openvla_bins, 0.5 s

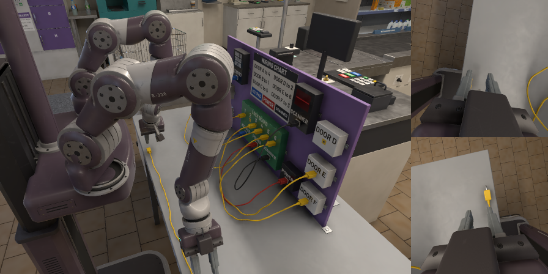R 2 333 648, 15 98 16, -93 20 -30, 34. L -233 8 1155, -15 55 82, 94 -19 29, 34. Base. Camera 1537, 0 -84 -55

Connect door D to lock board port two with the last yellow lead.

127 130 126 128 128 128 92 128 128 126 128 128 128 92 112 104 127
